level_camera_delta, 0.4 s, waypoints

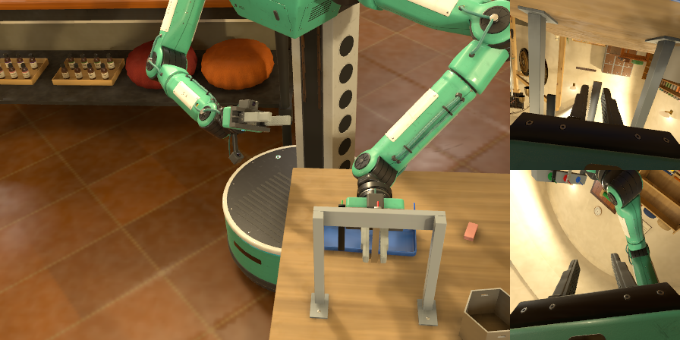R -16 807 1126, 71 -39 -58, 69 55 48, 50. L 154 886 784, -13 14 -98, 99 -1 -14, 21. Camera 986, -5 64 76, 100 8 0

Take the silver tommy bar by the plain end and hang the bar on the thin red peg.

R500500500 L501498506500500500515
